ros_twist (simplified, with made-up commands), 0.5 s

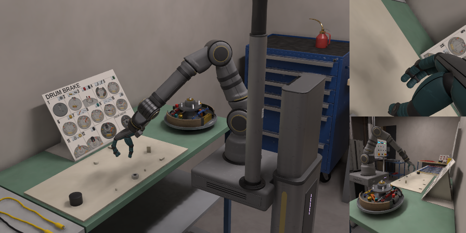R 404 289 952, 0 1 -100, 96 28 0, 36, tips 12 15 105, 20 64 105, 5 64 105. Base. Camera -596 1320 1689, 55 -74 -38, -81 -58 -3

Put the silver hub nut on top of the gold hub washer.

twist: {linear: {x: -0.049, y: 0.002, z: -0.035}, angular: {x: 0.00, y: 0.01, z: 0.01}}
gripper: {position: 0.036}
thumb: {thumb_x: 0.000, thumb_y: 0.000, thumb_z: 0.000}
index: {index_x: 0.000, index_y: 0.000, index_z: 0.000}
middle: {middle_x: 0.000, middle_y: 0.000, middle_z: 0.000}
cmd_vel: {linear: {x: 0.000, y: 0.000}, angular: {z: 0.000}}
